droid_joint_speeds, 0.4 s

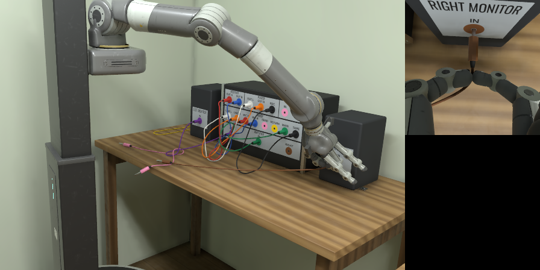R joints 61 87 34 57 -13 31 11, 689 -444 87, 53 12 -84, 22 -98 0, 0, tips 0 -13 159, 30 125 157, 0 9 161, -30 121 160. Torso joints 987. Camera -419 -1528 599, 47 84 -27, 88 -48 3

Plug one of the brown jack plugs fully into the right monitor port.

[-0.08, 0.03, -0.02, -0.11, 0.00, 0.05, 0.02, 1.00, 0.000, 0.021, -0.016, 0.000, -0.010, 0.007, 0.000, -0.038, -0.027, 0.000, -0.009, 0.009, 0.000]
